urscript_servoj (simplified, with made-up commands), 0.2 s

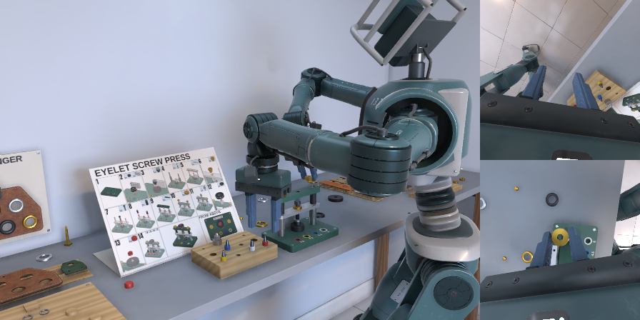R joints 107 24 -111 119 -74 98 18, 316 -150 180, -15 -46 -88, -95 31 0, 27. L joints 89 80 -85 125 -87 93 -60, 347 332 196, 0 -1 -100, 96 -27 0, 45. Torso joints 430. Base. Camera 134 1192 540, 28 -93 -22, -96 -29 -3
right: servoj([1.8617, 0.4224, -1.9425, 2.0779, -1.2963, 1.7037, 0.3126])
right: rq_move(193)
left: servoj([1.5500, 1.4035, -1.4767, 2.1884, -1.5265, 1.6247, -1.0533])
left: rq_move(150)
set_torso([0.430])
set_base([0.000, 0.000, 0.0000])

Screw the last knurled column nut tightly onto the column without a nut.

right: servoj([1.8530, 0.4008, -1.9307, 2.0913, -1.2651, 1.6899, 0.3790])
right: rq_move(255)
set_base([0.000, 0.000, 0.0001])
